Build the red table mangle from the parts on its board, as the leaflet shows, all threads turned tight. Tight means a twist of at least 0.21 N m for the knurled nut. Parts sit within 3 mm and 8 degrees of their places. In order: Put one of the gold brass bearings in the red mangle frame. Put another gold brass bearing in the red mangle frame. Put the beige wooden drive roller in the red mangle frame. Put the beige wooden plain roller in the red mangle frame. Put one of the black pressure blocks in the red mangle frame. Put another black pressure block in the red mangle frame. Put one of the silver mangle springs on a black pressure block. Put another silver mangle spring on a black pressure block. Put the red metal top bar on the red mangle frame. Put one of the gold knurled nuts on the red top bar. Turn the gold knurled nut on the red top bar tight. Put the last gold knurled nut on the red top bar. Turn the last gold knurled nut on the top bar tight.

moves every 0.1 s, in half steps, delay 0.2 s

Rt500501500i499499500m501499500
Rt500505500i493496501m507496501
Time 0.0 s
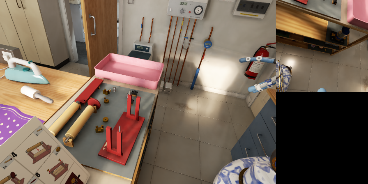C537 R616574381432565533547505588142t500418647i571541647m429541647e630522285

Rt500517505i477487506m523487506
Rt500518504i475485505m525485505
Rt500517503i475485503m525485503
Rt500511501i475485500m525485500
Rt500510499i476486497m524486497
Rt500509499i478488497m522488497
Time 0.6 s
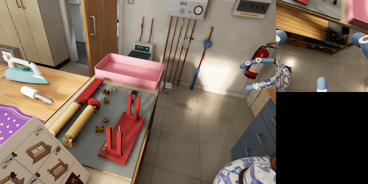C537 R616574381432565533547505588097t500437651i546526652m454526652e630522285

Rt500512497i480489496m520489496
Rt500512496i485492496m515492496
Ri491495497m509495497
hold
hold
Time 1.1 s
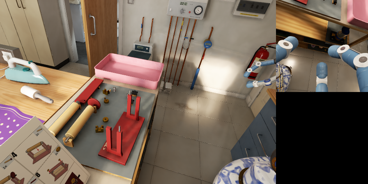C537 R616574381432565533547505588037t500455648i515508648m485508648e630522285

B501499500
B504490500
B511476500
B517463500
B520457500
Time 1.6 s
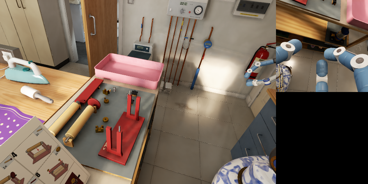C537 R615574383432565533547505588028t500459646i511506646m489506646e629522286

B520457500
B517464500
B511476500
hold
hold
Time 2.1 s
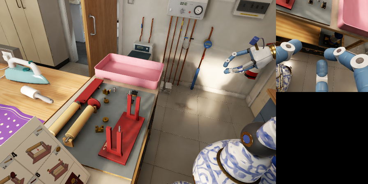C537 R603574404432566533547505588028t500459646i511506646m489506646e618522306

hold
hold
hold
hold
hold
